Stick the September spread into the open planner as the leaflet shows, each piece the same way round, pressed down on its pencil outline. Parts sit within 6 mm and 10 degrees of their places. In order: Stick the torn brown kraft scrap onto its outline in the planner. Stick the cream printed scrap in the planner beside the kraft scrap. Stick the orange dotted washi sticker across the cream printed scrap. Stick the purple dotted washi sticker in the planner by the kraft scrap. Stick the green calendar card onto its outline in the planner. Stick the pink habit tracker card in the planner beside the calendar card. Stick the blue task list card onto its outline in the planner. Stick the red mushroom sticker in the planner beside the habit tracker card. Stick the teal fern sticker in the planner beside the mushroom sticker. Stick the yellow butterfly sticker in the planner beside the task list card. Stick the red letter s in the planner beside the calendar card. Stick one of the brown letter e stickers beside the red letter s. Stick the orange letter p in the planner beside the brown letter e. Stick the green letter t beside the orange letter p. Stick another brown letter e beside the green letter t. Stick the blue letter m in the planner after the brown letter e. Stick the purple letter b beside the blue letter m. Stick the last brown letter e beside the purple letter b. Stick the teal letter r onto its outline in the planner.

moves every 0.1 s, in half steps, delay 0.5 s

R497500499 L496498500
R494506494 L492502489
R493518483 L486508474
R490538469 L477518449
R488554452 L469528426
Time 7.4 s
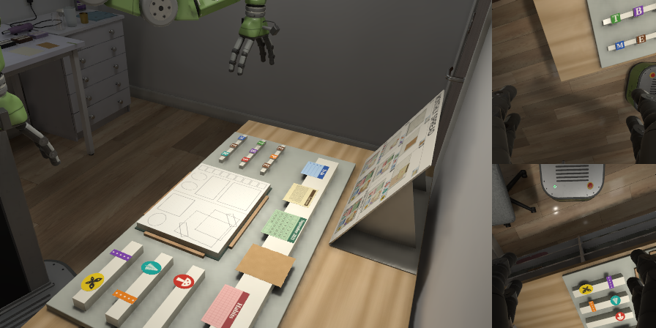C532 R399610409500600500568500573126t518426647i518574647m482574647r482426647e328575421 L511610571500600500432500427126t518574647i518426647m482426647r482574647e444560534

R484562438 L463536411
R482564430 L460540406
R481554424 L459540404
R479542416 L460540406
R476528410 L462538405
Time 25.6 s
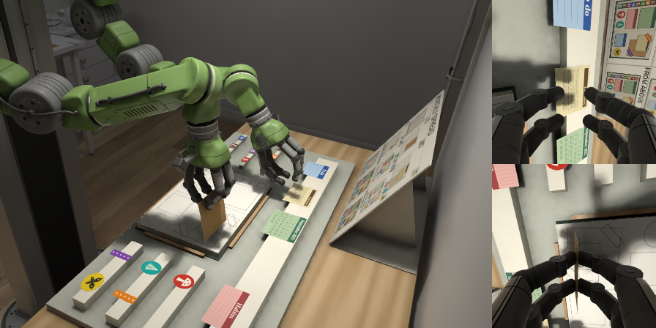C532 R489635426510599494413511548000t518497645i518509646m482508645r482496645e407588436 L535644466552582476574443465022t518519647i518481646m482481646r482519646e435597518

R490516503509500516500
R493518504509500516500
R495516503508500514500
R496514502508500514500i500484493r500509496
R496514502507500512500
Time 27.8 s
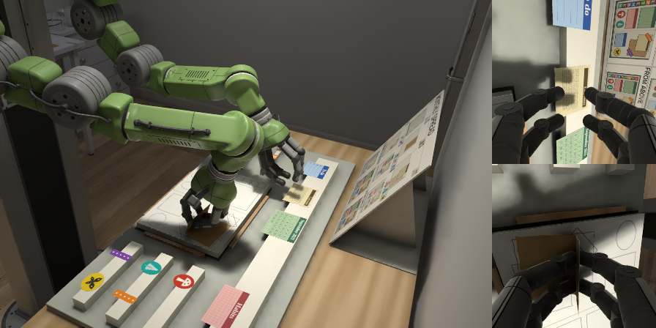C532 R483651429469593517418464545000t518498645i518509646m482508646r482496645e426582431 L535644465552582476574443465022t518519647i518481646m482481646r482519646e435597518

R501514502
hold
Rt500507497i500485492r500507497
R498506501
hold
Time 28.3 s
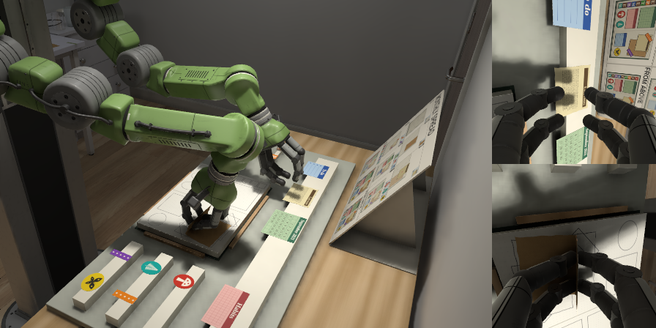C532 R483652429469593517418464545000t519498645i518509646m482508646r482496645e427582431 L535644465552582476574443465022t518519647i518481646m482481646r482519646e435597518

hold
Rt500499500i500503500m500503500r500500501
Ri500504501r500500501
Ri500506502m500506502r500500499
Ri500506502m500506502r500499500
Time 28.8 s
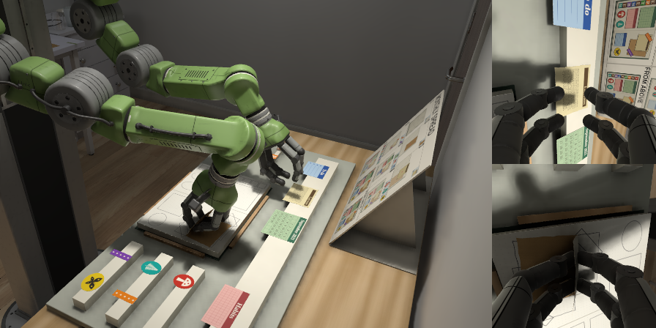C532 R483654429469593517418464545000t519498645i518510646m482508646r482496645e428583431 L535644465552582476574443465022t518519647i518481646m482481646r482519646e435597518

Rt500500501i500506502m500506502
Ri500506502m500507502
Ri500506502m500507502
Ri500507502m500507502
hold
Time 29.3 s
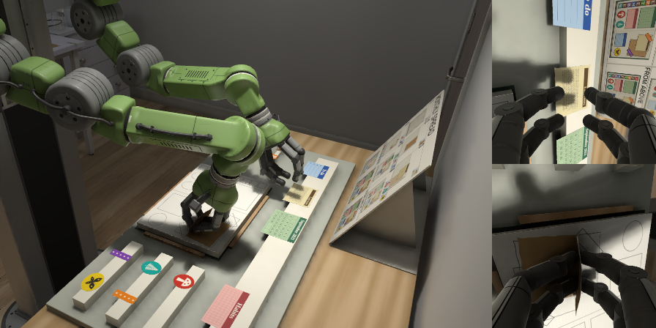C532 R483654429469593517418464545000t519498644i518515646m482513646r482497645e428583431 L535644465552582476574443465022t518519647i518481646m482481646r482519646e435597518

hold
Ri500518501m500513500
Ri500519501m500513500
Ri500516500m500513499
Ri500513498m500513499
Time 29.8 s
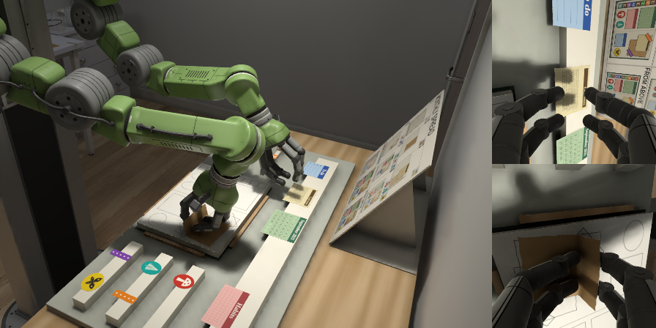C532 R484654429469593517418464545006t519500644i518523649m482522650r482497644e428583431 L535644465552582476574443465022t518519647i518481646m482481646r482519646e435597518

Ri500511497m500513498
Ri500512497m500513498
hold
hold
R495504503501498502500e504494500
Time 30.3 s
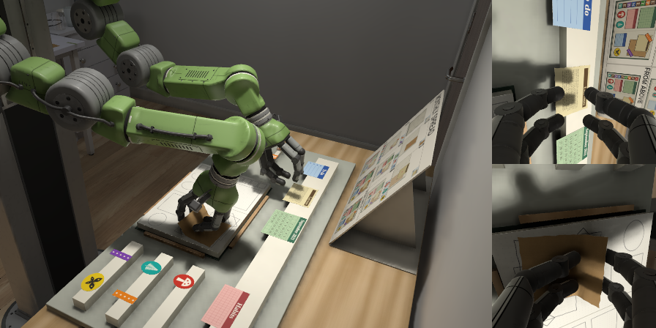C532 R483654429469594517418465545025t519501644i518541650m482536650r482498644e427583431 L535644465552582476574443465022t518519647i518481646m482481646r482519646e435597518

Re504494500
R494502501500500500500
R496502500
hold
hold
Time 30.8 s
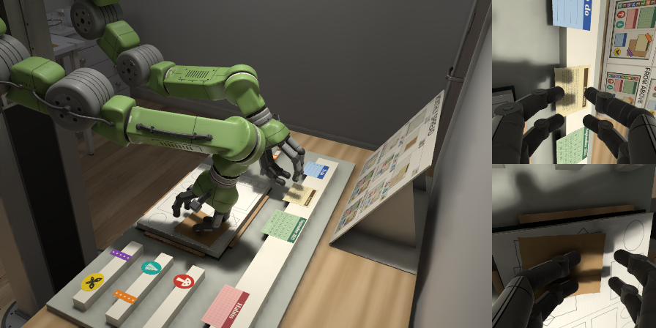C532 R483654429469594517418465545038t519501644i518554647m482551648r482498644e427583431 L535644465552582476574443465022t518519647i518481646m482481646r482519646e435597518

hold
hold
R496498500
R496492500
R496488500i500503499m500507498
R496486500
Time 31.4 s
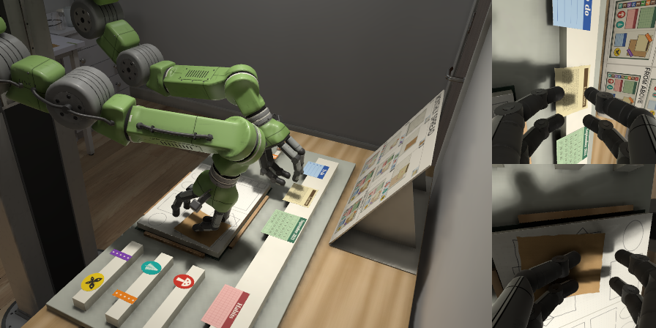C532 R483654430469593517418464545039t519501644i518555647m482552648r482498644e428582431 L535644466552582476574443465022t518519647i518481646m482481646r482519646e435596518

R493488504496500493500
R489492506492500486500i500502500m500503500
R482494510489500479500
R478492510486500474500
R476492511483500473500
R479492511484502475500
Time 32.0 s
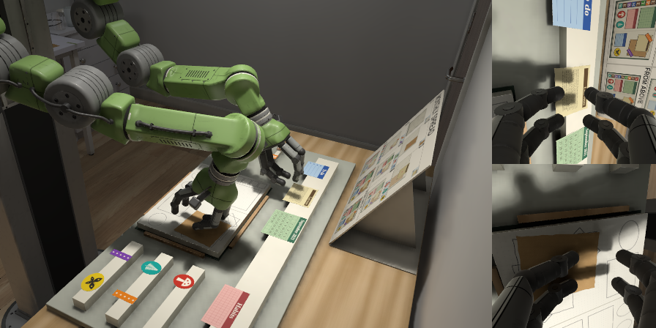C532 R483652430469593517418464545042t519499645i518557646m482556647r482496645e427581431 L536644465552582476574443465022t518519647i518481646m482481646r482519646e435596518

R484494509489502479500
R489496506492500486500
R495498503496500493500
hold
hold
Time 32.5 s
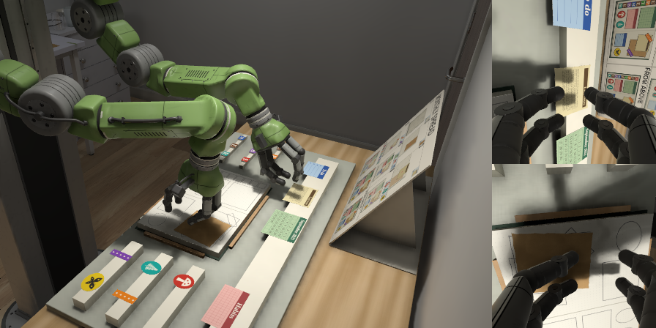C532 R479650431488599506413487548044t519499645i518559646m482559647r482496645e410589436 L535644466552582476574443465022t518519647i518481646m482481646r482519646e435596518

hold
R502504508t500487502i500471501m500472501r500483502
R506508515t500473501i500472500m500472500r500473501
R508510519t500472501i500477500m500477500r500473501
R510510518t500480500i500492499m500492499
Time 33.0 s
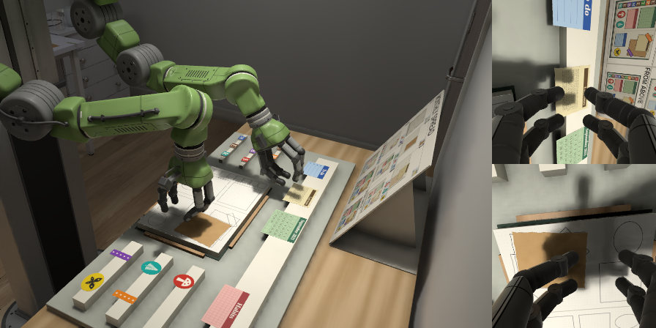C532 R478649432500600500413500549044t519499645i518559646m482559647r482496645e401593438 L535644465552582476574443465022t518519647i518481646m482481646r482519646e435596518

R506514511
R500516504
R498512501
R496504500
R496496500
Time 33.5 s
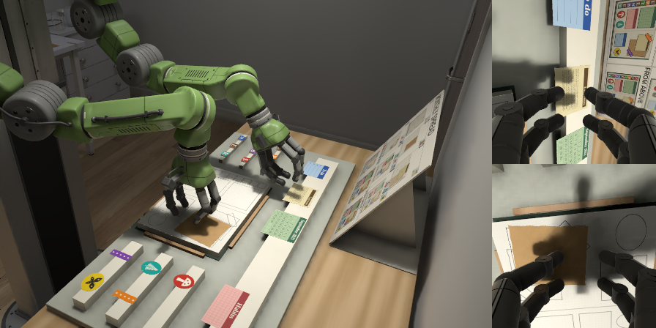C532 R479651435500600500413500549042t519476647i518534647m482534647r482475647e402593438 L535644465552582476574443465022t518519647i518481646m482481646r482519646e435596518

R501488497
R527486483
R546494472
R534508479
R512516493
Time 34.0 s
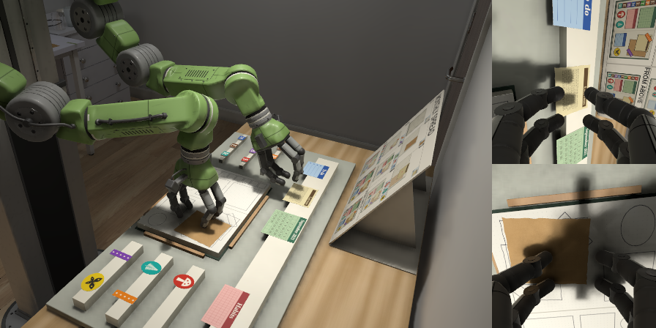C532 R480653436500600500413500549048t519468647i518533647m482533647r482468646e403594439 L535644465552582476574443465022t518519647i518481646m482481646r482519646e435596518

R499512498
R494504501
R496496500
R493488495
R481488469
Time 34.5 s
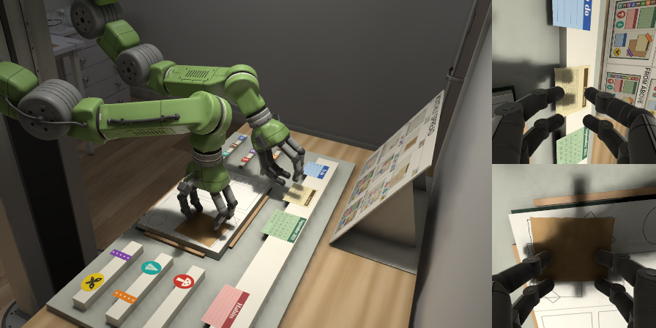C532 R486652433499600500413499549049t519467647i518533647m482533647r482467646e410592437 L535644466552582476574443465022t518519647i518481646m482481646r482519646e435596518

R467496447
R474508460e483498489 Le502502499
R488514486
R497510499
hold
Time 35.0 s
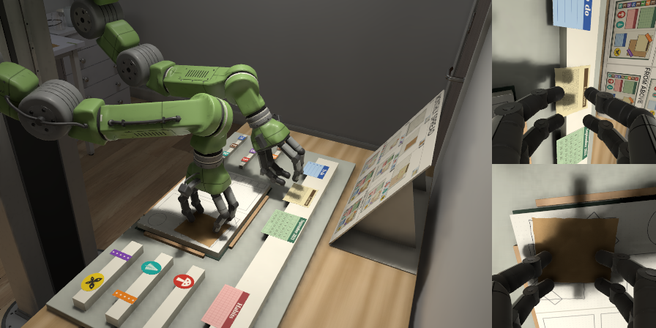C532 R487653432500600500413500549049t519467647i518532647m482533647r482467646e410592437 L535644466552582476574443465022t518519647i518481646m482481646r482519646e435596518

L500500500
hold
R498504501
R497490499t500499499m500499500
R496474497500504500500
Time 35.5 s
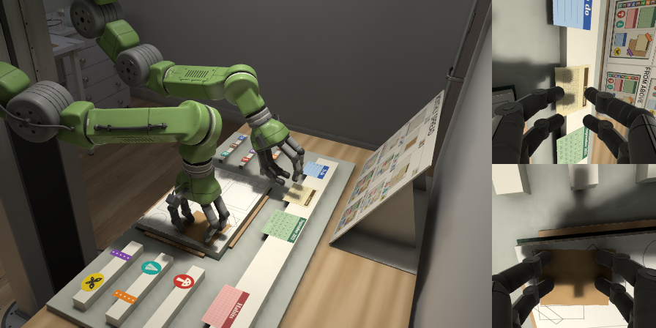C532 R482653424500600500413500549049t519467647i518533647m482533647r482467646e406592435 L535644465552582476574443465022t518519647i518481646m482481646r482519646e435596518

R491466491500512500500
R483474482500518500500
R476486472500526500500t500500501
R472494465500532500500
R471498463498536501500
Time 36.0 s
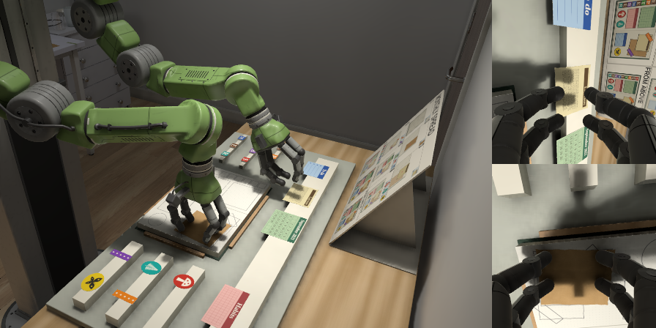C532 R482653424500600500413499549049t519467647i518533647m482533647r482467646e406592435 L535644465552582476574443465022t518519647i518481646m482481646r482519646e435596518

R469500464498538501500
R471500463500536500500
R471500463500536500500
R469498464500536500500
R468498463500536500500
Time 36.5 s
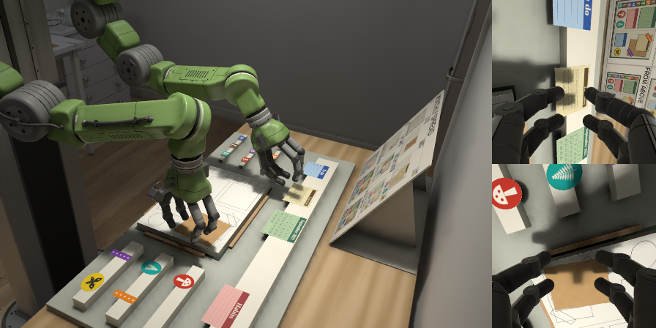C532 R477647417500600500426500567050t519467647i518533647m482533647r482467646e403591434 L535644465552582476574443465022t518519647i518481646m482481646r482519646e435596518

R470500462498536501500
R469500464499536503500
R470500466501536502500
R471498463500536500500
R471500463498536501500
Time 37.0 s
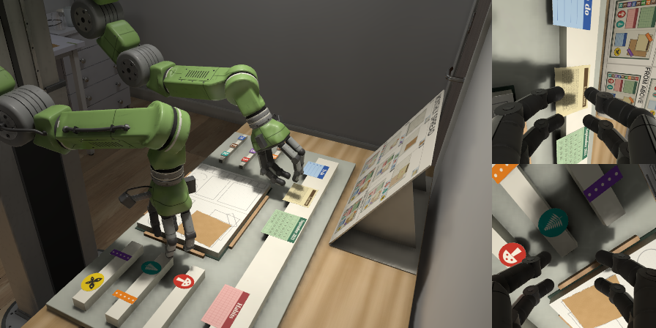C532 R470647407500600500453500588050t519467647i518533647m482533647r482467646e397593432 L535644465552582476574443465022t518519647i518481646m482481646r482519646e435596518

R471500463498536501500
R469500464500536500500
R469498464500536500500
R471498463500536500500
R471498463500536500500
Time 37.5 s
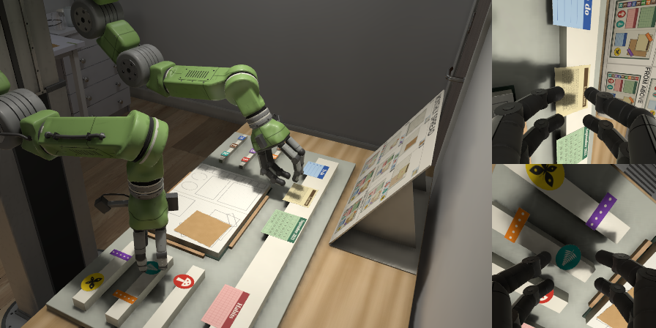C532 R463647398500600501482499598050t519467647i518533647m482533647r482467646e394594430 L535644465552582476574443465022t518519647i518481646m482481646r482519646e435596518

R472498465498536501500
R473500467498532501500
R479500475500524500500
R484498484500518500500
R491498491
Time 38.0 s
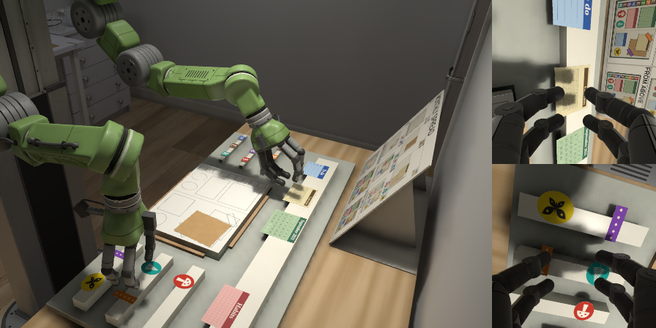C532 R455647388500600501516499599050t519467647i518533647m482533647r482467646e391596429 L535644465552582476574443465022t518519647i518481646m482481646r482519646e435596518

hold
hold
hold
Rt500498501i500502501m500502501r500498501
Rt500488503i500512503m500512503r500488503
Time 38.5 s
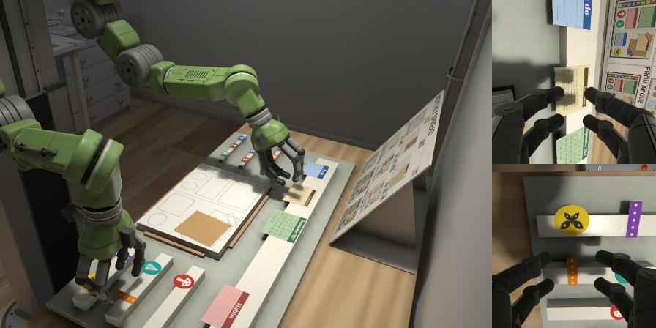C532 R449647380500600501542499591050t519467647i518533647m482532647r482467646e390596427 L535644465552582476574443465022t518519647i518481646m482481646r482519646e435596518

Rt500475503i500526503m500527503r500474503
Rt500468500i500535500m500536500r500465500
Rt500473497i500531497m500531497r500470497
Rt500482496
Rt500490498r500492498
Rt500495499
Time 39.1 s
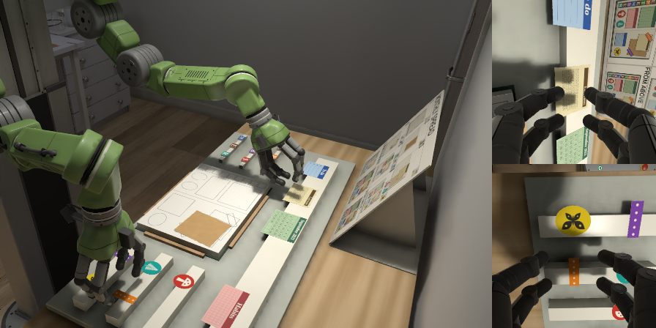C532 R449647380500600500542500591062t519460649i518539649m482539649r482461648e390596427 L535644465552582476574443465022t518519647i518481646m482481646r482519646e435596518

Rt500499500
hold
Rt500507500i500494500m500495500r500506500e502510499 L496506502e500514500
Rt500512500i500489500m500489500r500511500 L495520503500502500500
Rt500512500i500489500m500489500r500511500 L495530503
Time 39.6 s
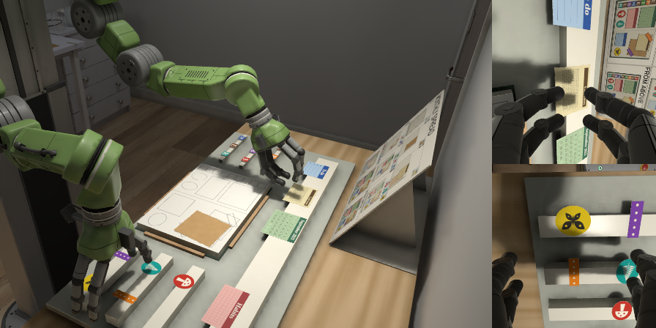C532 R449647380500600500542500591126t519426647i518574647m482574647r482427647e390596427 L535644465552582476574443465022t518519647i518481646m482481646r482519646e435596518

Rt500509499i500490499m500490499r500511499 L499532503
Rt500506500i500490500m500490500r500511500 L501534502
Rt500505500i500489500m500489500r500511500 L504528498
Rt500505500i500488500m500488500r500512500 L507520496
Rt500506500i500489500m500489500r500511499 L511512494
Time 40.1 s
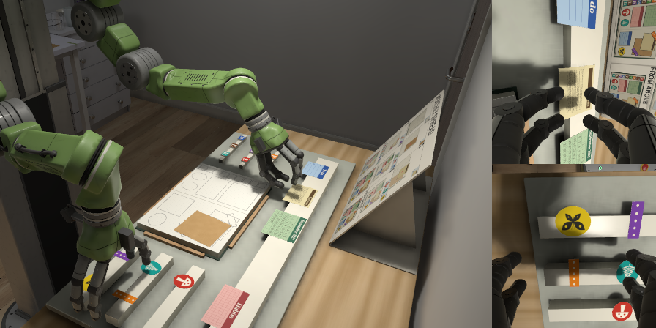C532 R449647380500600500542500591115t519434647i518566647m482566647r482434647e390598427 L535647465552582476574443465022t518519647i518481646m482481646r482519646e435599518

Rt500507500i500489496m500489496r500511495 L513504495
Rt500508500i500488491m500488491r500512489 L511500496
Rt500509500i500488486m500488486r500513485 L507500496
Rt500509496i500489487m500489487r500511488
Rt500509492i500490492m500490492r500510494
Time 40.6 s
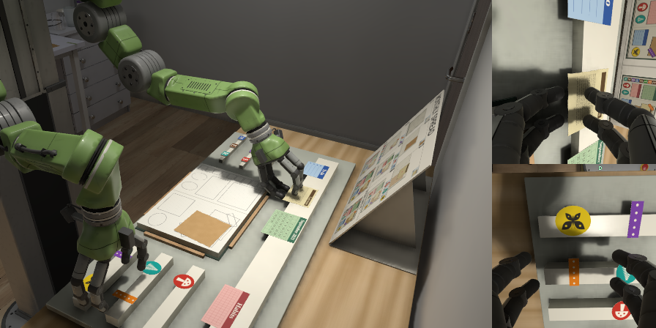C532 R449647380500600500542500591089t519445647i518550647m482550647r482450647e390598427 L536654465552582476574443465022t518519647i518481646m482481646r482519646e436600518

Rt500509489i500490496m500490496r500510498
Rt500512487i500490499m500490499r500512499
Rt500511491i500489500m500489500r500507500
Rt500509495i500495500m500495500r500505500 L500496500500500504500t500495500i500505500m500505500r500495500
Rt500506499i500495500m500495500r500504500 L503492501505500513500
